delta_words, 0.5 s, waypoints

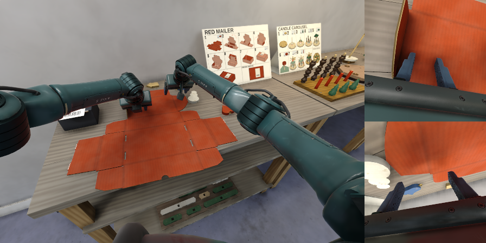R -31 365 662, -21 79 57, -96 -7 -27, 88. L -187 390 556, -14 81 57, 97 0 24, 40. Base. Camera 408, 0 64 77, 100 0 0

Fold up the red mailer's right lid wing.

R down 2 away 4 tipaway 0 L left 10 down 12 near 4 tipnear 1 ccw 1 open 1 B500500501
